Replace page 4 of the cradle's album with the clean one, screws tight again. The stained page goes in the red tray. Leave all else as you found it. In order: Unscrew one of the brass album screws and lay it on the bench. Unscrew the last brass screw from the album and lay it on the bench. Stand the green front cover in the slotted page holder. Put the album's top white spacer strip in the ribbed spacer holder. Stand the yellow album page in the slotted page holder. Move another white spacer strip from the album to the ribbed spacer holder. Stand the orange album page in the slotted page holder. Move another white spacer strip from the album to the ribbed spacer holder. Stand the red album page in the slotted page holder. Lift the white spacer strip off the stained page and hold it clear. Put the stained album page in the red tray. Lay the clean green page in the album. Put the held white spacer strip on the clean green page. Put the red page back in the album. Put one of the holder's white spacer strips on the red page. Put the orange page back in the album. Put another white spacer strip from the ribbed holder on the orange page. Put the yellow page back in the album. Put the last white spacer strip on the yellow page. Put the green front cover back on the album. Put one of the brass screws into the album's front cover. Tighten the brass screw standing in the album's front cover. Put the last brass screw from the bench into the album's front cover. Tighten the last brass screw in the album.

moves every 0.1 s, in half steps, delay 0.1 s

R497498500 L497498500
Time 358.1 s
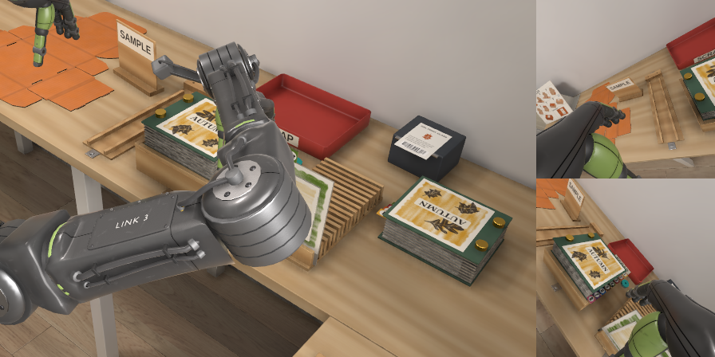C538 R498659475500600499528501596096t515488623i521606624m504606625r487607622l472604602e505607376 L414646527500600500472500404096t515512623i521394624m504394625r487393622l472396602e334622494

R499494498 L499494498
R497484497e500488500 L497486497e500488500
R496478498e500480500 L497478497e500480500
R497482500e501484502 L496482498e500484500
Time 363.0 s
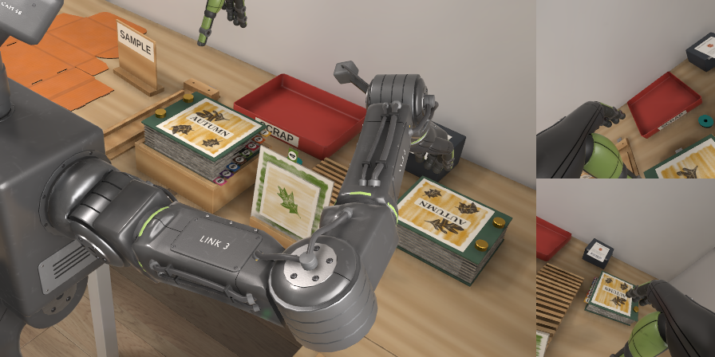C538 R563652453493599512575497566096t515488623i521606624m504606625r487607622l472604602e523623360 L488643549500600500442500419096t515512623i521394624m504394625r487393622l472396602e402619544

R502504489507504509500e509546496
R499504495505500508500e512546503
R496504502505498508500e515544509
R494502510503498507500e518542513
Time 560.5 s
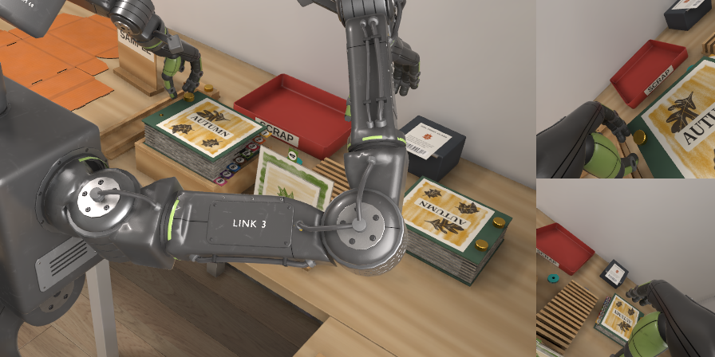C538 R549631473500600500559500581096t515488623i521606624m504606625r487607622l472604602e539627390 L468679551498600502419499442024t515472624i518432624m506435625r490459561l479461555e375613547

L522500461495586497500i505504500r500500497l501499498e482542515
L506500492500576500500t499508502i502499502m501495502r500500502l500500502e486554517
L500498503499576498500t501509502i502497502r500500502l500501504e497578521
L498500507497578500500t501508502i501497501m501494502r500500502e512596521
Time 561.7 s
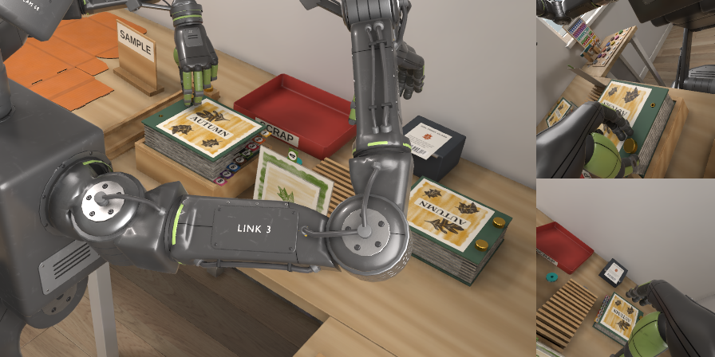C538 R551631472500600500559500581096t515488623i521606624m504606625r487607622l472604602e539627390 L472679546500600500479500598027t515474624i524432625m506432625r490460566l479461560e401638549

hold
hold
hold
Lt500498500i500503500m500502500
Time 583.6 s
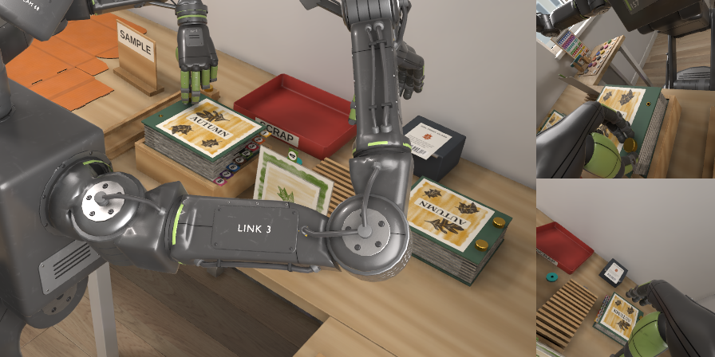C538 R550631472500600500559500581096t515488623i521606624m504606625r487607622l472604602e539627389 L472679547500600500477500597017t516470624i524438626m506438625r490460566l479461559e401638549

L497498500500482500500
L496498501500464500500t500499500i499503500e459496511
L496498501500434500500t501493497i499507498m500503498r500500498l500500499
L494498500500410500500t502488495i499509497m500505496r500500497l500500497
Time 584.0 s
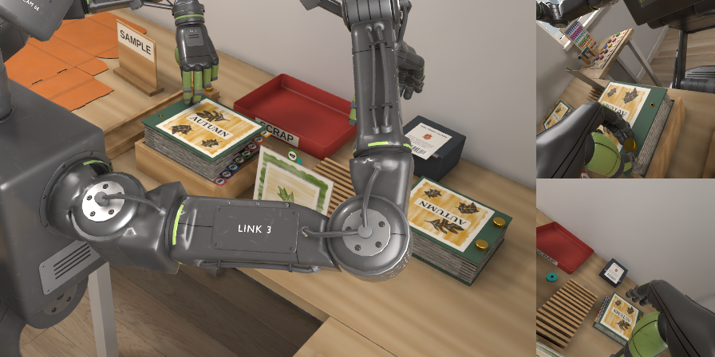C538 R551631472500600500559500581096t515488623i521606624m504606625r487607622l472604602e539627389 L472679547499600500459500591017t515469625i523438626m506439626r490460566l479461559e392638551

L494498500502398499500t502488496m500506497l501500497e407484513
L494498500500398497500t503488496i499508497r500500497
L496498498499404498500r500500497l501499498e435452497
L497498497499412498500l500500498
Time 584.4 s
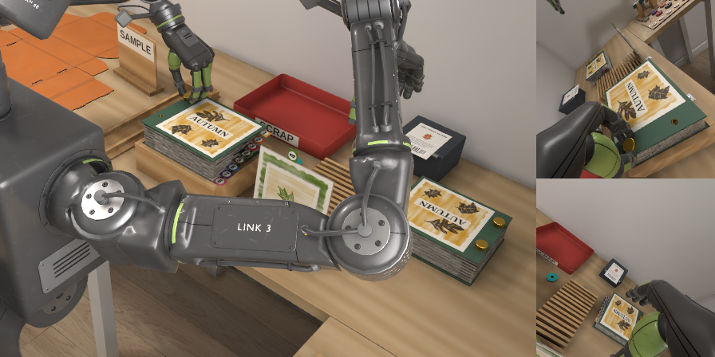C538 R550631472500600500559500581096t515488623i521606624m504606625r487607622l472604602e539627389 L472679547500600500409499541014t514468623i524439625m506440625r490460562l479461556e375632552

L497498497500416500500r500500497l500500498
L497498497500420500500l500500498e493446488
L497498497500424500500r500499497l500499498e508442485
L497498497500420500500
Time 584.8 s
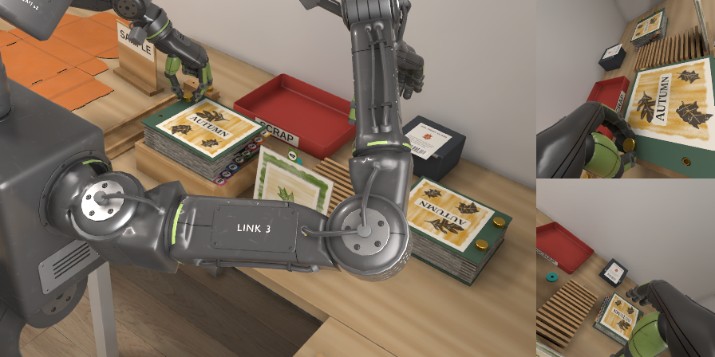C538 R550631472500600500559500581096t515488623i521606624m504606625r487607622l472604602e539627390 L472679547499600500402499481014t514468623i524439625m506440625r490460559l479460554e373621550

L497498497500416500500
L499498496500410500500t504488497r500499498l500499498e557458484
L500500497501404502500
L500500497501398502500
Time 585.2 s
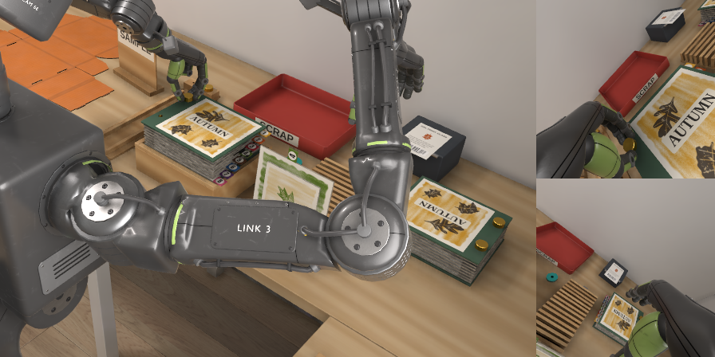C538 R550631472500600500559500581096t515488623i521606624m504606625r487607622l472604602e539627389 L472679546500600499432499427014t514468623i524439625m506440625r490459557l478459552e383613547

L500498497501394502500r499498499e598478470
L500500497501394502500
L500500497501396502500
L500498497501396502500e590510467
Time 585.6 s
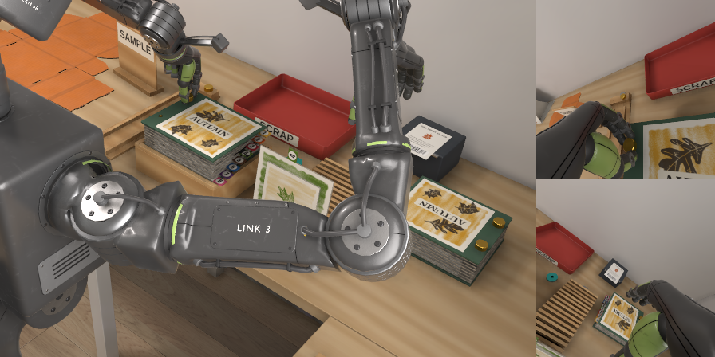C538 R550631472500600500559500581096t515488623i521606624m504606625r487607622l472604602e539627390 L472679546500600500502500400014t514468624i524439625m506440625r490457556l478459551e402610541

L502500499498396501500
L502500499498396501500e575524468
L499500498500396503500e570516462
L500500497501416502500
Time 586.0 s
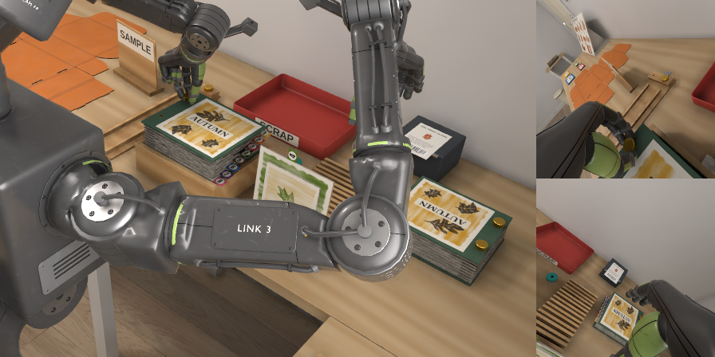C538 R550631472500600500559500581096t515488623i521606624m504606625r487607622l472604602e539627390 L472679546500600499577500436014t515468624i524439625m506440625r490457556l478459551e418614534

L500498497500454500500t505487496m499506497e529506481
hold
hold
hold
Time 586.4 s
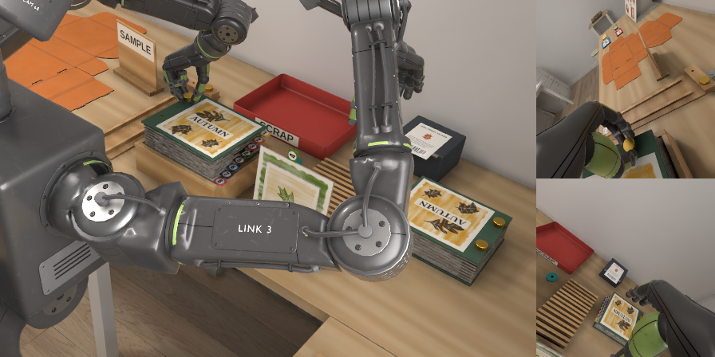C538 R550631472500600500559500581096t515488623i521606624m504606625r487607622l472604602e539627390 L472679546500600500588500453013t516467624i524439625m505441624r490457556l478459551e421614532

L500500500500502500500t502493498i499505499m500502499
L498500501500506500500t500499500i500501500m501500500
L497498500500520500500t500502500i500498500m500498500
L497498500500538500500t500504500i500497500m500496500
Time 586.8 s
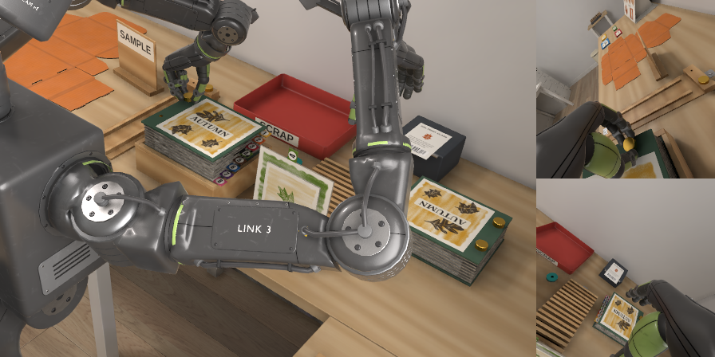C538 R550631472500600500559500581096t515488623i521606624m504606625r487607622l472604602e539627390 L472679546500600500586500449015t516468624i524437626m506440624r490457556l478459551e420614532

L497500500500566500500t500504500i500497500m500496500
L497498500502590499500e450470518
L496496498502602499500
L496498498500604500500i500500499
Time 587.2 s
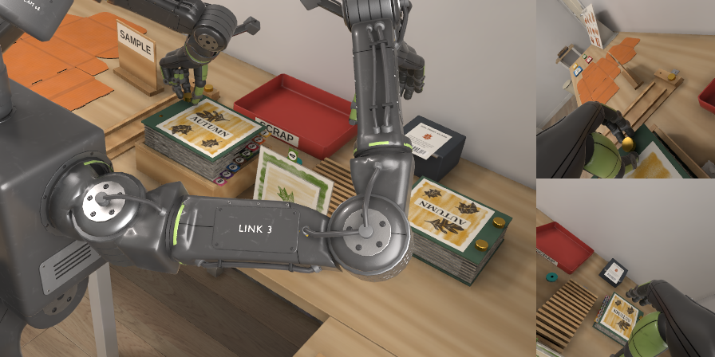C538 R550631472500600500559500581096t515488623i521606624m504606625r487607622l472604602e539627390 L472679546500600500540500408024t516472624i524431626m506436624r490457556l478459551e410608536

L499498498500604500500i500503499e421488530
L503498497499604498500
L507498496497604497500i501507498e411506530
L512498493499606496500i502508498e411520530
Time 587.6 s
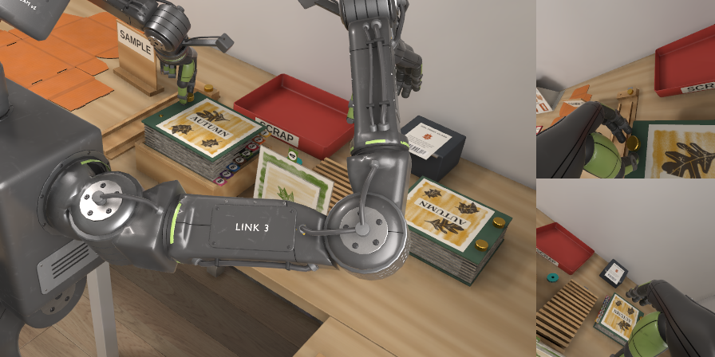C538 R549631473500600500559500581096t515488623i521606624m504606625r487607622l472604602e539627390 L469679548498600500468499405026t516472624i520428626m506435624r490457556l478459551e391608543

L515496487499608496500i503509498e415528526
L519496482497608497500t498501500i505503499m501497501r500503510l501502508e427534522
L522498476496600495500t497496499i505502499m501500500r500503509e449536517
L523502468495590497500t499491498i505502500m500502499r500501505l501501504
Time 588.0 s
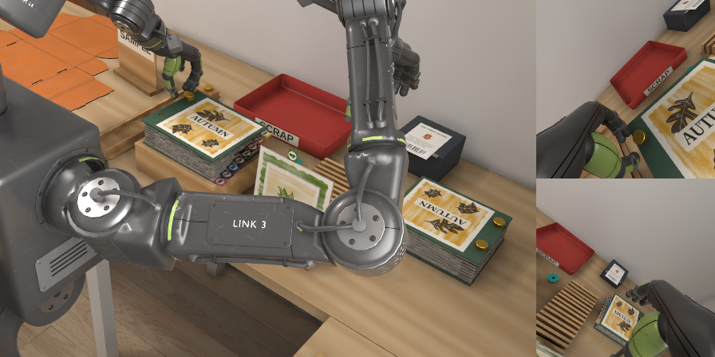C538 R549631473500600500559500581096t515488623i521606624m504606625r487607622l472604602e539627390 L468678552498600502414500449023t516472624i518433624m506434625r490460563l479461557e375613547

L522502461495588497500t501487497i505502500m500505498r500499497l500499498
L505500493499578498500t499506501i502498501m500497501r500500499l501500500
L497498505499576498500t500507502i501499501r500500502l500501503e497580521
L498500510497580500500t500508502m500495502r500500502l500501503e518600521
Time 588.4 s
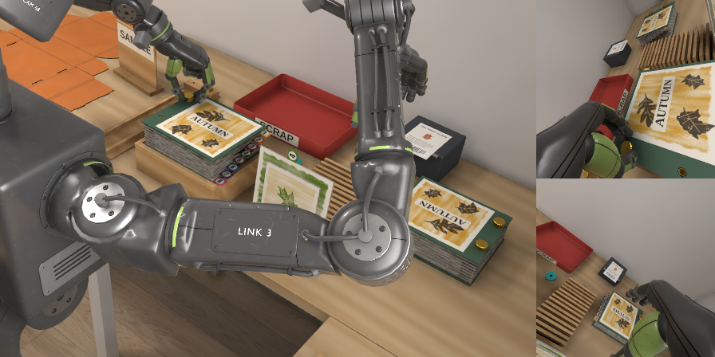C538 R551631471500600501559500581096t515488623i521606624m504606625r487607622l472604602e539627389 L473678545499600502400499501022t516471623i523433625m506435624r490460562l479460556e373625551

L496502508497588500500t500504501r500500502e537586513
L497500503500596500500t500500499r500500502l500500501
L499498498500602500500t500498499
L500496497500606500500
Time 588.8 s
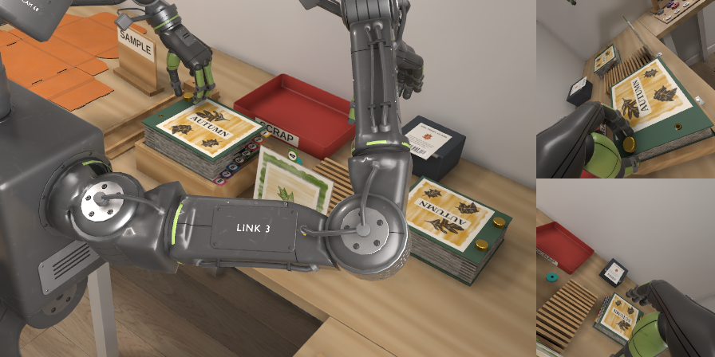C538 R550631472500600500559500581096t515488623i521606624m504606625r487607622l472604602e539627390 L472679547499600501421499562028t515475624i524433625m506432625r490460565l478461559e384638552

L500498497502604499500e607502481
L502498499502590499500e590486474
L499498498500550500500
hold
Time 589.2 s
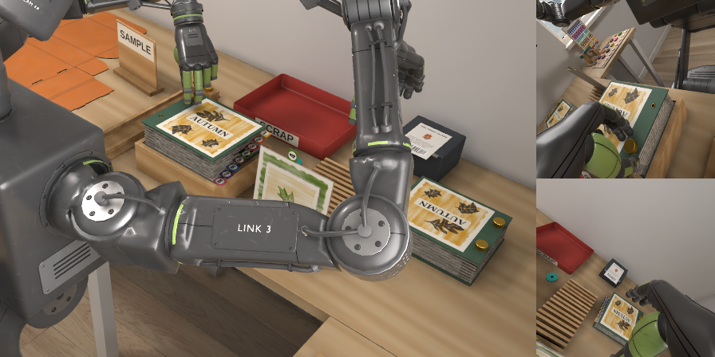C538 R551631472500600500559500581096t515488623i521606624m504606625r487607622l472604602e539627389 L473679546501600500478500597027t515474624i524433625m506432625r490460566l478461560e401638548

L494498502
hold
Lt500496500i500504500m500505500
hold
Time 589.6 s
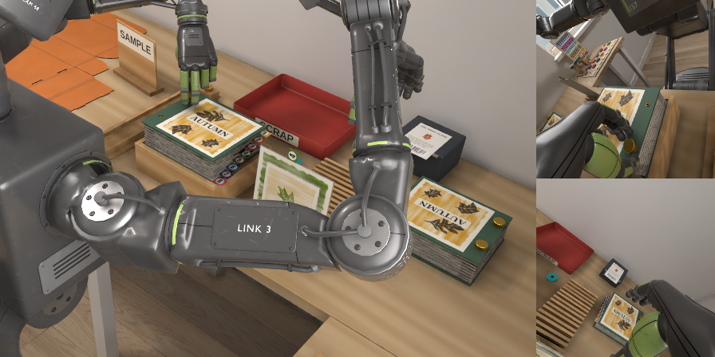C538 R550631472500600500559500581096t515488623i521606624m504606625r487607622l472604602e539627390 L472679547500600500480500598027t515474624i524433625m506432625r490460566l478461560e401638548

L499498498502498499500i500505500m500505500
L497498500502496499500t500497500i500505500m500504500
L496498501500496500500t500497500
L497498500500496500500i500501500
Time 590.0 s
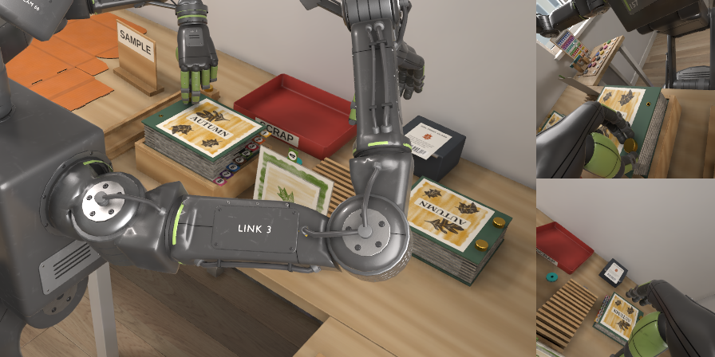C538 R550631472500600500559500581096t515488623i521606624m504606625r487607622l472604602e539627389 L472679547500600500478500597017t515470624i524438626m506439626r490460566l478461560e400638549

L497498500500490500500t500499500i499502499m500502499
L497498500500476500500t500493498i499505498m500504498r500500499l501500499
L496500501500456500500t501487496i499508498m500507497r500500497l501500497
L496498501500428500500t501490497i499506498m500505498e425494516
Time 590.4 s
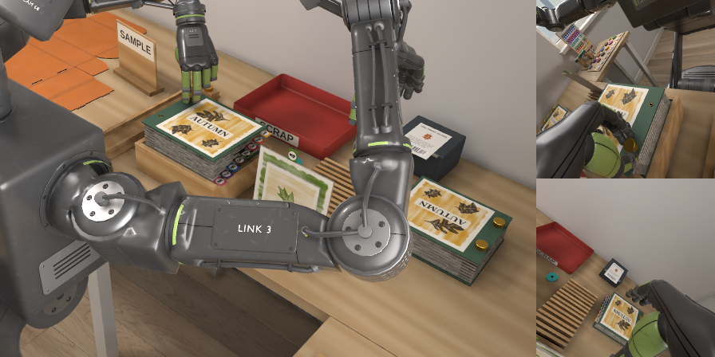C538 R551631472500600500559500581096t515488623i521606624m504606625r487607622l472604602e539627389 L472679547500600501461499592014t514468624i524439625m506440625r490460565l479461559e395638550

L494498500500406500500t502491497r500500497
L494498500500398500500t502489497i498507498m500505498r500500497l501500497
L496498498499400498500t503488497e422468503
L496498498499406498500t503487496i498508497m500506497r500500497e442450496
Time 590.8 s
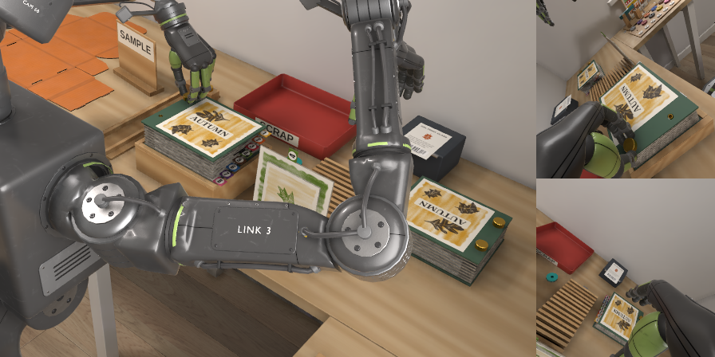C538 R550631472500600500559500581096t515488623i521606624m504606625r487607622l472604602e539627390 L472679547499600501410499544014t514468624i524439625m506440625r490460561l479461555e377634552

L497500497499412498500r500499497l500500498
L497500497499420498500m500506498l500500498
L496498495500422500500
L496500495500422500500i499508498m500505498r500499498l500499499e514444486
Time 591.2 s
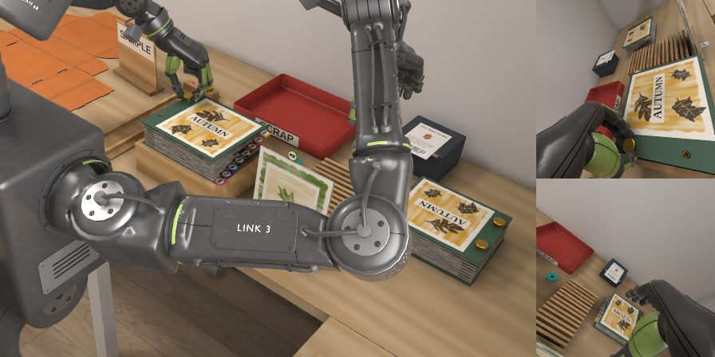C538 R550631472500600500559500581096t515488623i521606624m504606625r487607622l472604602e539627389 L472679547500600500401500484013t514468624i523439625m506441625r490459558l479461553e372624551

L499500496500420500500
L499500496501416502500e547454484
L499500496501408502500t504487496r499499499l500499499
L500500497501402502500
